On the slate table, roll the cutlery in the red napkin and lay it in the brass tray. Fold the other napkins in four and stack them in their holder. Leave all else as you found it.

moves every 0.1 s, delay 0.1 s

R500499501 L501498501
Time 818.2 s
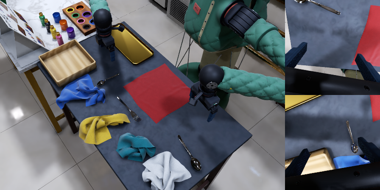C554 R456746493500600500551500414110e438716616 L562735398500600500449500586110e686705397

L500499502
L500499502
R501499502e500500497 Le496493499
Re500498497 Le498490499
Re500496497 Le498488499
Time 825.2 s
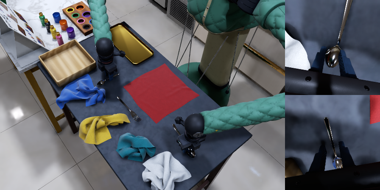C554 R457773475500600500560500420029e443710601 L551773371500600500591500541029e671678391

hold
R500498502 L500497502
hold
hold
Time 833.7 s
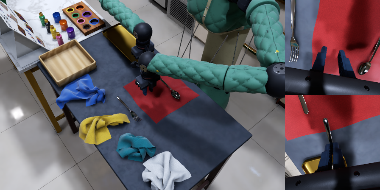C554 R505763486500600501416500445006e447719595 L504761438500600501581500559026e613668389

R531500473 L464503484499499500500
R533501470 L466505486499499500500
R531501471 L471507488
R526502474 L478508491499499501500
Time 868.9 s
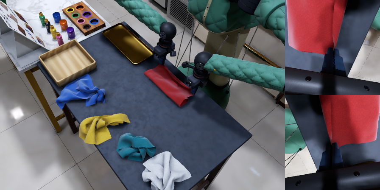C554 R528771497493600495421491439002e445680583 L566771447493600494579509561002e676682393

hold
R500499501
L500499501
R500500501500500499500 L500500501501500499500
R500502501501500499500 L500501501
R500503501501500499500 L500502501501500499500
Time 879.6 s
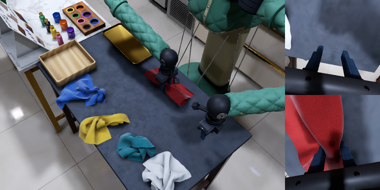C554 R532776460500600500423500436032e457687556 L569753379500600500579500561042e694682400

R500499501
hold
hold
R500499501500500500495
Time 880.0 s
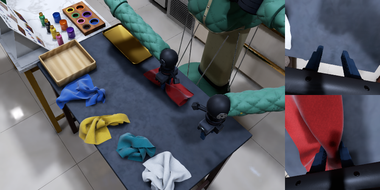C554 R532776460500600500423501436027e457687556 L569753379500600500579500561042e694682400

hold
R500498501500500500495
hold
hold
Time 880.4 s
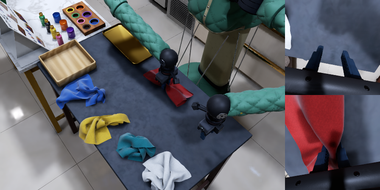C554 R532776460500600501423501436018e457687556 L569753379500600500579500561042e694682400

hold
R501499501499500500495
hold
R500499502500500500496
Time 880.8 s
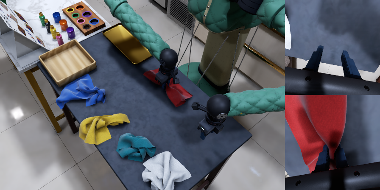C554 R532776460500600500423500436013e457687557 L569753379500600500579500561042e694682400

hold
R500500501500500500497
hold
R501499501
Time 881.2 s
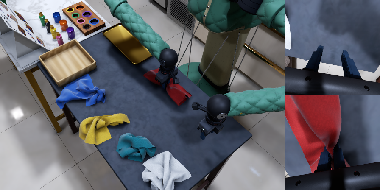C554 R531776460501600500423501436008e457687557 L570753379500600500579500561042e694682400

hold
hold
hold
hold
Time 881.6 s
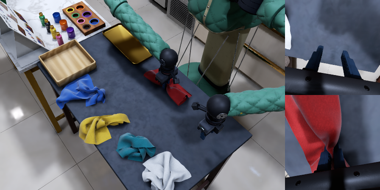C554 R532776460501600500423501436007e457687557 L569753379500600500579500561042e694682400

hold
hold
hold
hold
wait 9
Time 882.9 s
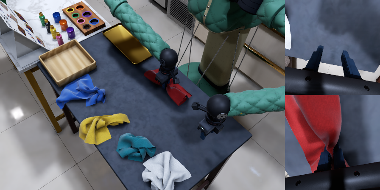C554 R532776460500600500423501436007e457687557 L569753379500600500579500561042e694682400

hold
hold
hold
hold
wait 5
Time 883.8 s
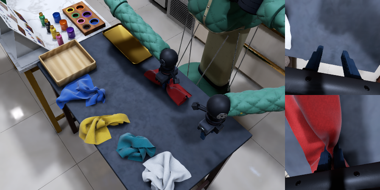C554 R532776460500600500423501436007e457687557 L569753379500600500579500561042e694682400

hold
hold
hold
hold
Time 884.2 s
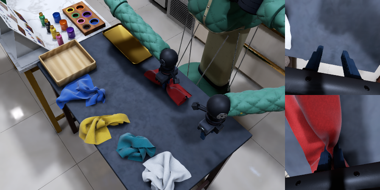C554 R532776460501600500423501436007e457687557 L569753379500600500579500561042e694682400

hold
hold
hold
hold
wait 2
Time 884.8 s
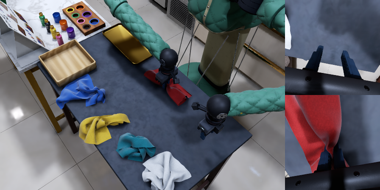C554 R532776460500600500423501436007e457687557 L569753379500600500579500561042e694682400

hold
hold
hold
hold
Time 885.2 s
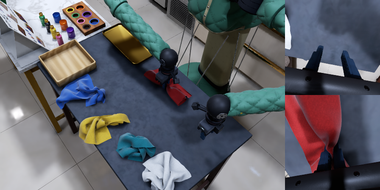C554 R532776460501600500423501436007e457687557 L569753379500600500579500561042e694682400

hold
hold
R500498501
R500497501
R500495501e503497495
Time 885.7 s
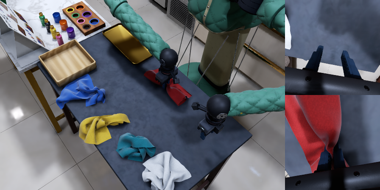C554 R532776460501600500423501436007e457687557 L569753379500600500579500561042e694682400

R500492502e503496495
R500490502
R499489502
R498488501
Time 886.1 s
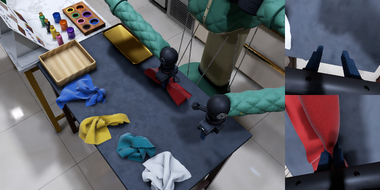C554 R531773460500600500423501436007e457684557 L570753379500600500579500561042e694683400

R497487502
R495485503
R493484504
R491485504500501501500
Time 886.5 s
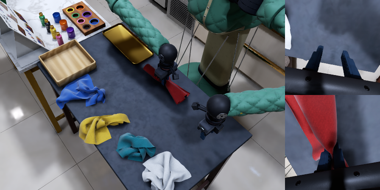C554 R529767461500600500423501436007e456681559 L569753379500600500579500561042e694683400

R491486505
R491487505500501500500
R492488505
R493492504
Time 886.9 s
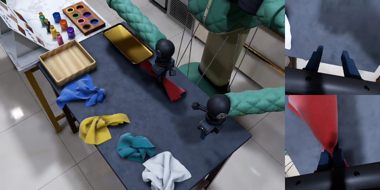C554 R525762462500600500422500437007e454678562 L569753379500600500579500561042e694683400

R496495503
R498497502
hold
hold
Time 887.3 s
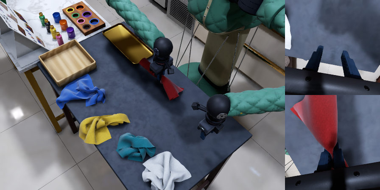C554 R524762463500600500422500437007e453677563 L570753379500600500579500561042e694683400

hold
hold
hold
hold
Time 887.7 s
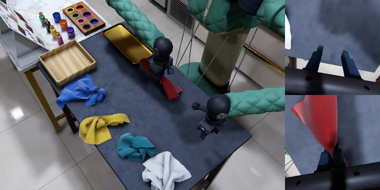C554 R524762463500600501422500437007e453677563 L569753379500600500579500561042e694683400

hold
hold
hold
hold
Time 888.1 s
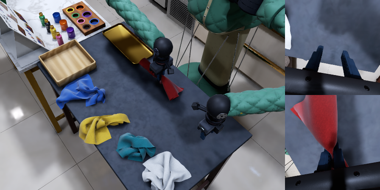C554 R524762463500600501422500437007e453677563 L569753379500600500579500561042e694683400

hold
hold
hold
hold
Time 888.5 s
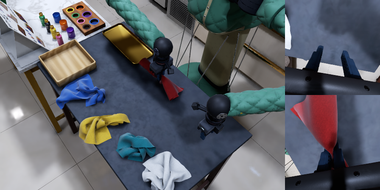C554 R524762463500600501422500437007e453677563 L569753379500600500579500561042e694683400

hold
hold
hold
hold
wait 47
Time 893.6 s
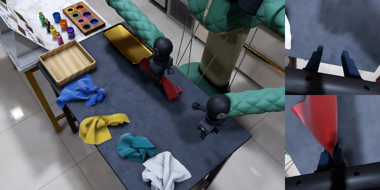C554 R524762463500600501422500437007e453677563 L569753379500600500579500561042e694683400

hold
hold
hold
hold
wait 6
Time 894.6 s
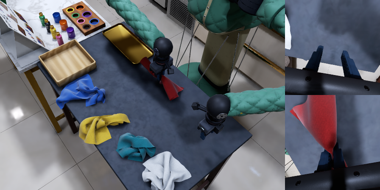C554 R524762463500600501422500437007e453677563 L569753379500600500579500561042e694683400

hold
hold
hold
hold
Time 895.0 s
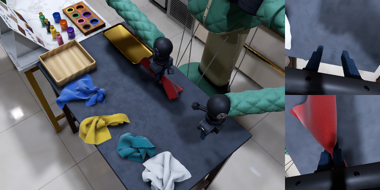C554 R524762463500600501422500437007e453677563 L569753379500600500579500561042e694683400

hold
hold
hold
hold
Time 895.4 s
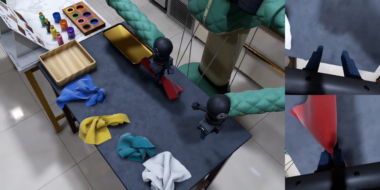C554 R524762463500600501422500437007e453677563 L569753379500600500579500561042e694683400

hold
hold
hold
hold
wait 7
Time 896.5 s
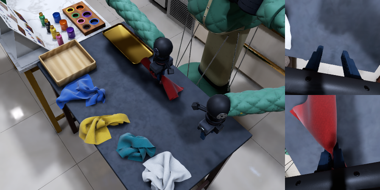C554 R524762463500600501422500437007e453677563 L569753379500600500579500561042e694683400

hold
hold
hold
hold
